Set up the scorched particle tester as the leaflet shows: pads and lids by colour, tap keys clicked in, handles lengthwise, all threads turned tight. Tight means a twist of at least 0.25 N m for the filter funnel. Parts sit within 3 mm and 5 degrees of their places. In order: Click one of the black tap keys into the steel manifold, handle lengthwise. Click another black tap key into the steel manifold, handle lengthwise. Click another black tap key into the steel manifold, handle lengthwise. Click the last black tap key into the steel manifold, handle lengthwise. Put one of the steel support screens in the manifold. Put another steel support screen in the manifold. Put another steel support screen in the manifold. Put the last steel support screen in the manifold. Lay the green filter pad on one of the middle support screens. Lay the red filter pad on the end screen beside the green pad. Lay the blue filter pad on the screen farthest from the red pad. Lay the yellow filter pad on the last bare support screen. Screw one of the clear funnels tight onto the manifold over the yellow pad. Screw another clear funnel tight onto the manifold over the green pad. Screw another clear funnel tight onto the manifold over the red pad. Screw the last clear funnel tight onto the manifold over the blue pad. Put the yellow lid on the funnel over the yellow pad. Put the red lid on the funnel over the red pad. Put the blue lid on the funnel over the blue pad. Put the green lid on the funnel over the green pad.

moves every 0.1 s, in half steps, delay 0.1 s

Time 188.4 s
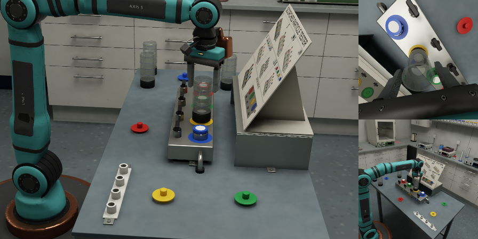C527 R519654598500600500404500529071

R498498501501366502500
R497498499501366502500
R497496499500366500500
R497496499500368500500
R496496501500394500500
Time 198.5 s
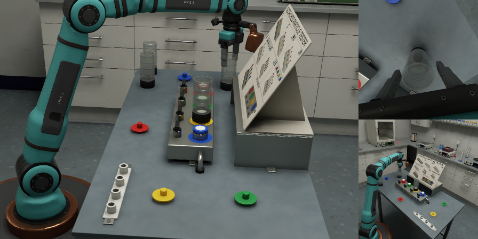C527 R551670701500600500556500583061

R496498499500500500490
R496494499500500500490
R496478499500500500490
R496458495500498500500
R492428484500488500500
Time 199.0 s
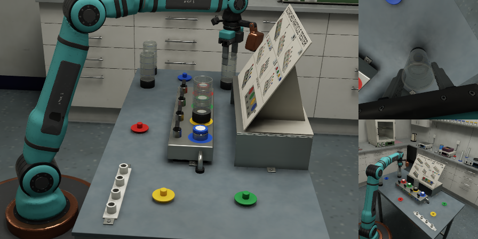C527 R550667701500600500555500583057

R486408467500476500500
R475398443500466500500
R464404419500460500500
R457416401499458498500
R455430389499456498500
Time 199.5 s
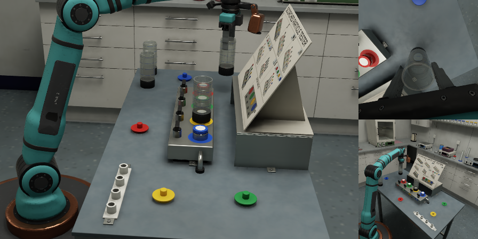C527 R545648688500600500533500594057

R453442383500456500500
R452452379500454500500
R449460376500456500500
R448466374498456501500
R448470374497456499500
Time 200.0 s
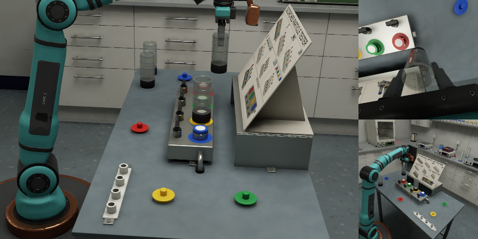C527 R535638661500600501499499600057

R450478374497454499500
R447484372500454500500
R448494374500456500500
R452514385498460501500
R461532404497466499500
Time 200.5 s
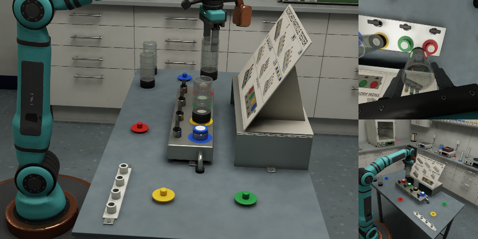C527 R525636634500600501466499594057

R472544436498478501500
R485546465500488500500
R493530486
hold
R496500499
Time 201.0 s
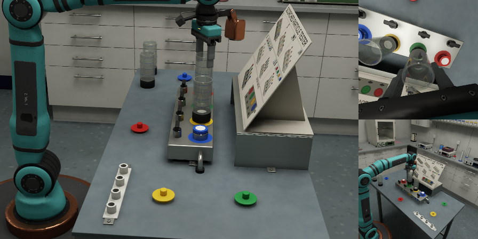C527 R522644625500600500456500590057

hold
hold
R497504499
R497510499
R497514499
R497514499
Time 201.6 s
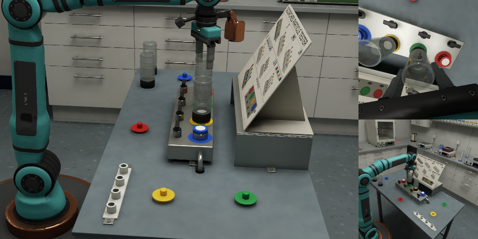C527 R522646625500600500456500590057

R496514499
R496516499
R496516501
R498516501
R498516501
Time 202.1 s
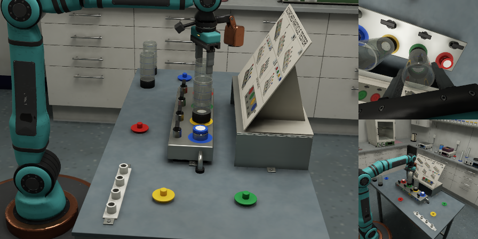C527 R521650625500600500456500590057

R497516499
R497510499
R497504499
hold
hold
R497500499500524500500
